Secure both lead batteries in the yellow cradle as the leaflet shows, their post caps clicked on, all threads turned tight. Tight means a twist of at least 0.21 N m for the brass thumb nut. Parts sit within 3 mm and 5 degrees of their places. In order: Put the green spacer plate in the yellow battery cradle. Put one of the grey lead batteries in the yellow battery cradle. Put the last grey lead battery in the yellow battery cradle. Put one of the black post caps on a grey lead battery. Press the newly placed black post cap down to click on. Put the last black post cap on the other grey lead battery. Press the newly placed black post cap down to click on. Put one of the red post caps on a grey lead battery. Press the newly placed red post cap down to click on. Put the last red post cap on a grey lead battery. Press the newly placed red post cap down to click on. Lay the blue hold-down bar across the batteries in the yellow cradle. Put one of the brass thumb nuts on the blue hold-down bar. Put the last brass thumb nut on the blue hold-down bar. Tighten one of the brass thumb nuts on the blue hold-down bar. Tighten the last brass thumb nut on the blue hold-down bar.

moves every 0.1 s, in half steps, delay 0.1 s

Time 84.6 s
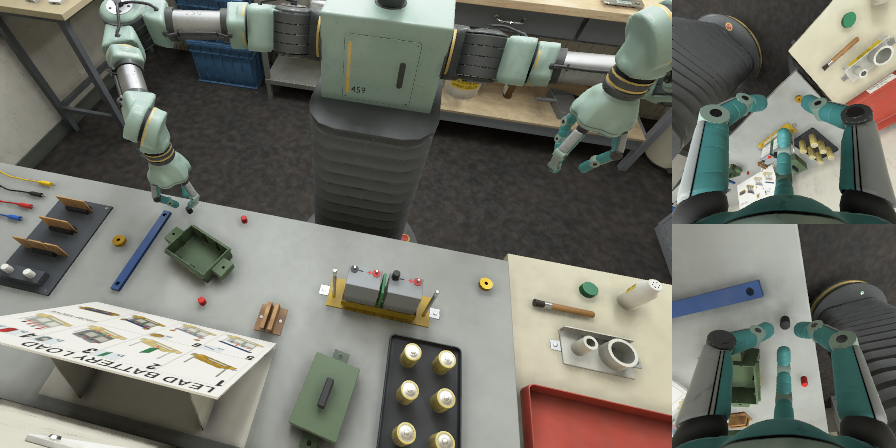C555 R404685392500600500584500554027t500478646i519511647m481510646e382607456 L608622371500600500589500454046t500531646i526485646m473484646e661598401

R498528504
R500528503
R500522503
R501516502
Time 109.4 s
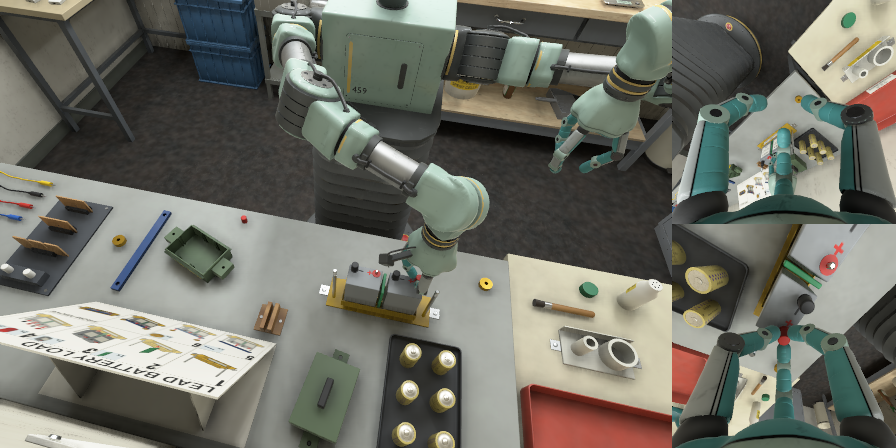C555 R542665330500600500521500598013t500486646i512507647m486508646e487596373 L609623371500600500589500454046t500531646i526485646m473484646e661598401

Rt500494500i506503500m495503500
Rm497502500
Ri503502500
hold
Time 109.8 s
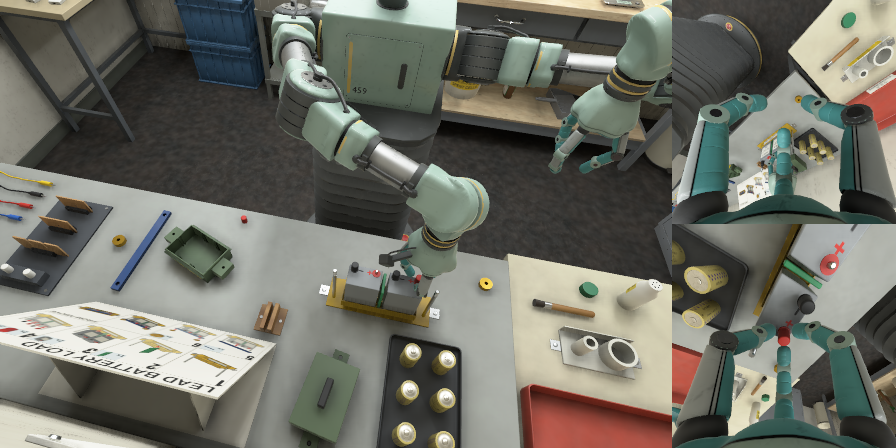C555 R542665330500600500521500598025t500480646i518510647m482511646e487596373 L609623371500600500589500454046t500531646i526485646m473484646e661598401

R497494503
R500488503
R500482503
R501478504
R498478504
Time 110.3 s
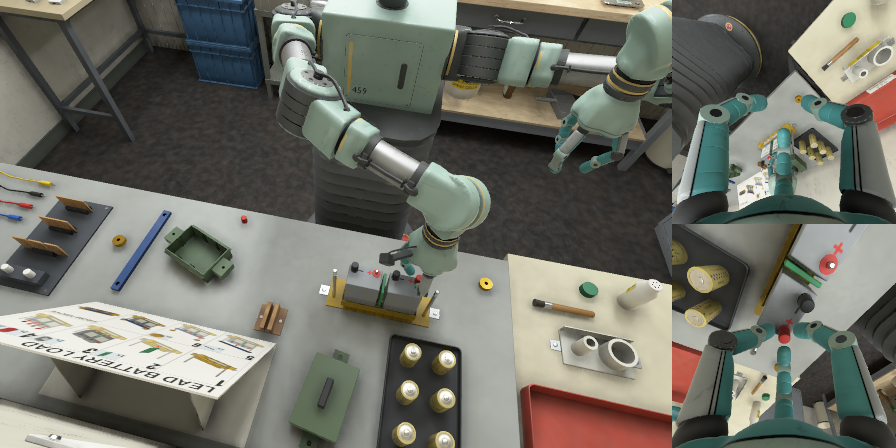C555 R543664330500600500521500598026t500480646i518510647m482511646e487595374 L609623371500600500589500454046t500531646i526485646m473484646e661598401

R498484504
hold
hold
Rt500504500i496498500m503498500
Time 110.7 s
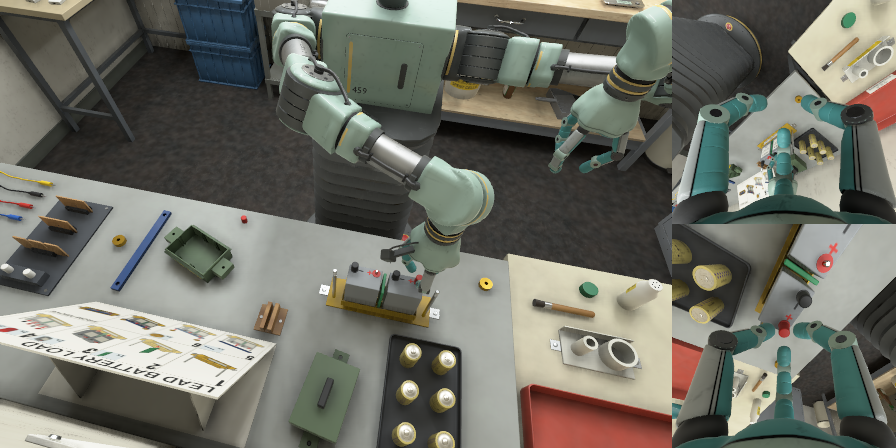C555 R543661330500600500521500598026t500480646i518510647m482511646e487594374 L609623371500600500589500454046t500531646i526485646m473484646e661598401

Rt500505500
Ri496497500m504498500
Rt500505500i496497500m504498500
Rt500505500i496497500m504498500
Ri495498500m504498500
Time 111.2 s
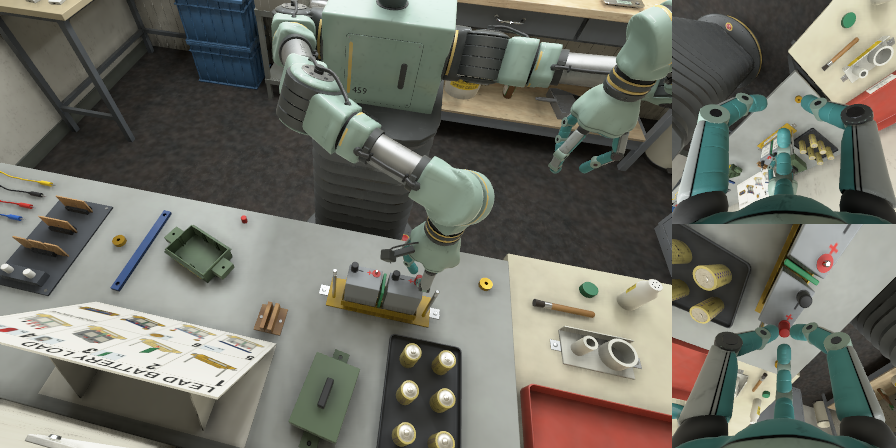C555 R543661330500600500521500598014t500486646i513507647m486508646e487594374 L609623371500600500589500454046t500531646i526485646m473484646e661598401

Rt500505500i495498500m504498500
Rt500505500i495497500m504498500
Rt500505500i495497500m504497500
Rt500505500i495497500m504497500
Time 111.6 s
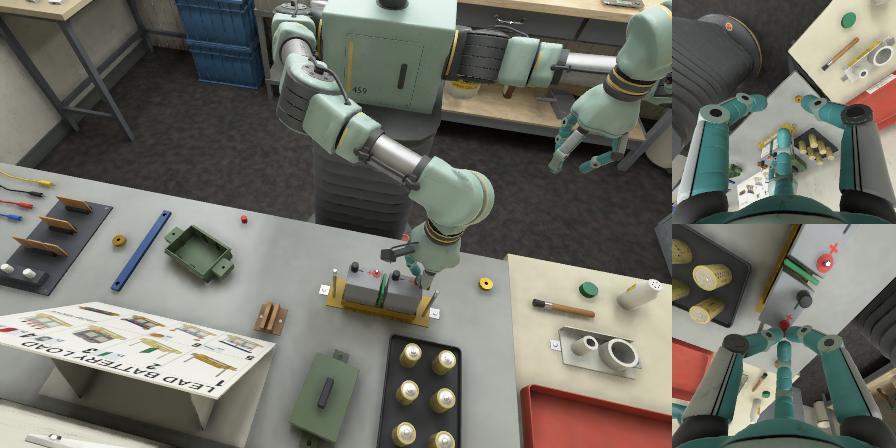C555 R543661330500600500521500598005t500491647i509505647m490506646e487594374 L609623371500600500589500454046t500531646i526485646m473484646e661598401

Rm504497500
Rm505497500
Rt500505497i493495496m505497497
Rt500506497m506497496
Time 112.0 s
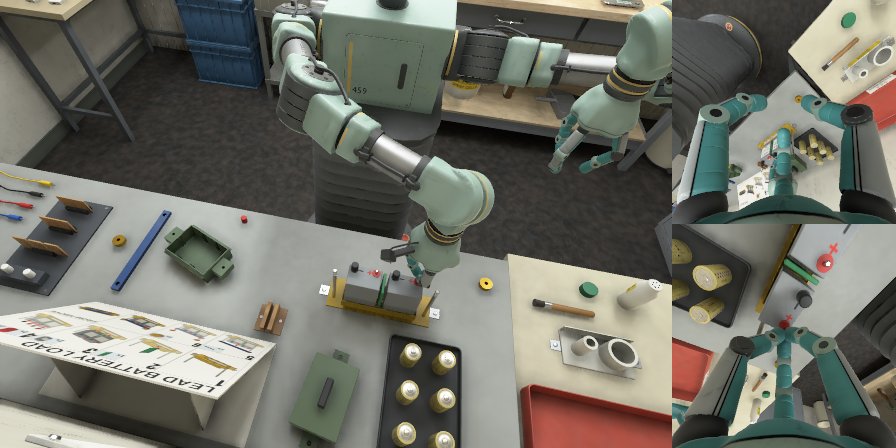C555 R543661330500600500521500598000t500493648i507504648m492504648e487594374 L609623371500600500589500454046t500531646i526485646m473484646e661598401

Rm505497497
Ri493495496m506497497
hold
R498502504
R498510504
R498516504
R498522504i493496496
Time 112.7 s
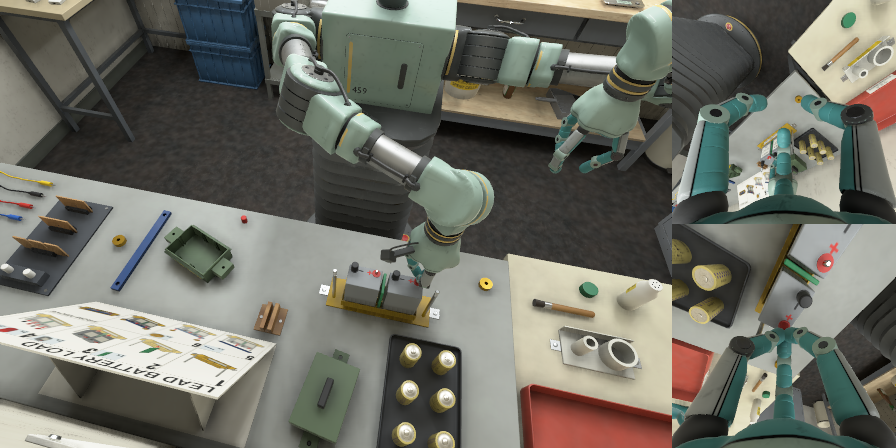C555 R543662330500600500521500598000t500494647i506504648m493504647e487594374 L609623371500600500589500454046t500531646i526485646m473484646e661598401

R498526501
R500530500t500508496i490494495m509495495
R500532500
Rt500509496i489494495
